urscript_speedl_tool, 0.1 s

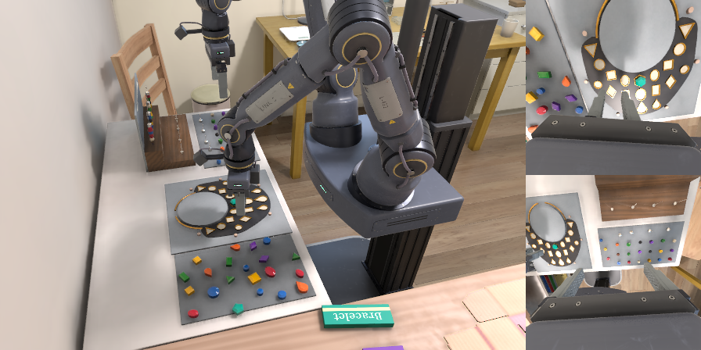R -117 463 1013, 0 100 0, -26 0 97, 110. L -51 646 726, 0 100 0, 2 0 100, 29. Camera 1497, 0 61 79, 100 0 0

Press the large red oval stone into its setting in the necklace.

speedl(in_tool([0.000, 0.000, 0.000, 0.00, 0.00, 0.00]), a=5) # right
rq_move(0) # right
speedl(in_tool([-0.124, -0.203, 0.002, -0.01, 0.01, 1.11]), a=5) # left
rq_move(188) # left
